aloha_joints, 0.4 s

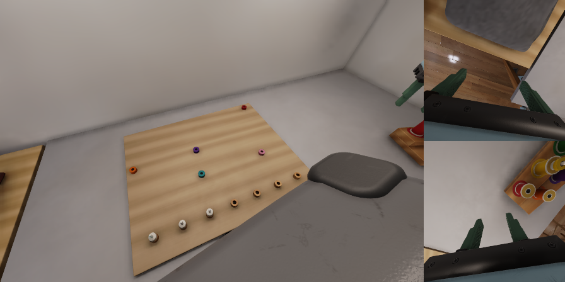R joints 111 113 -68 88 -86 101 -141, 240 -718 142, 0 -1 -100, -89 -46 1, 48. L joints 64 108 -20 115 -70 95 -163, 352 507 181, 0 0 -100, 0 -100 0, 110. Torso joints 324. Base. Head -30 50. Camera 207 -39 420, 56 -32 -77, -50 -87 0
[1.122, 1.890, -0.348, 2.001, -1.230, 1.658, -2.837, 1.00, 1.936, 1.977, -1.193, 1.542, -1.503, 1.763, -2.463, 0.43, 0.324, 0.000, 0.000, 0.000, -0.523, 0.874]

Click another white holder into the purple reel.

[1.122, 1.890, -0.350, 2.001, -1.230, 1.657, -2.838, 1.00, 1.924, 1.929, -1.184, 1.818, -1.452, 1.727, -2.234, 0.27, 0.325, 0.000, 0.000, 0.000, -0.522, 0.874]
